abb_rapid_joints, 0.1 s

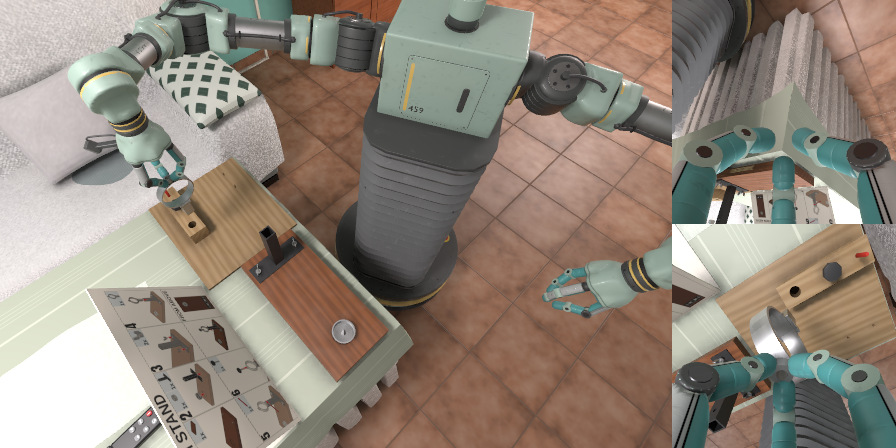R joints 114 70 -99 86 -130 129 -33, 453 -507 1047, 1 0 -100, -100 -3 -1, 11, tips 0 -15 145, 12 6 145, -11 6 145. L joints 57 85 -62 115 -96 80 61, 386 358 913, 12 -45 -88, 54 78 -33, 16, tips 0 16 147, 14 -8 146, -14 -8 146. Torso joints 337. Base. Camera 771 2 1656, -47 -18 -87, -34 94 -1
T_ROB_R: MoveAbsJ [113.6,70.2,-99.4,85.8,-129.7,129.2,-32.7], vmax, fine, tool0;
T_ROB_R: g_MoveTo 11.0;
T_ROB_R: Set_thumb [0.0,-15.3,145.4];
T_ROB_R: Set_index [11.6,5.6,145.2];
T_ROB_R: Set_middle [-10.6,6.3,144.7];
T_ROB_L: MoveAbsJ [57.2,84.7,-62.2,115.1,-96.3,79.8,61.2], vmax, fine, tool0;
T_ROB_L: g_MoveTo 16.3;
T_ROB_L: Set_thumb [0.0,16.0,146.7];
T_ROB_L: Set_index [14.1,-8.4,146.4];
T_ROB_L: Set_middle [-13.8,-8.3,146.2];
Set_torso [337.0];
Set_base [0.0,0.0,0.0];

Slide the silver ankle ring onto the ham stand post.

T_ROB_R: MoveAbsJ [116.8,64.9,-97.7,93.2,-127.2,133.7,-22.1], vmax, fine, tool0;
T_ROB_R: g_MoveTo 0.0;
T_ROB_R: Set_thumb [0.0,0.9,136.3];
T_ROB_R: Set_index [-7.4,-7.8,131.3];
T_ROB_R: Set_middle [5.6,-4.5,133.8];
T_ROB_L: g_MoveTo 16.2;
T_ROB_L: Set_index [14.2,-8.4,146.3];
T_ROB_L: Set_middle [-13.8,-8.5,146.2];
Set_base [0.0,0.1,0.0];
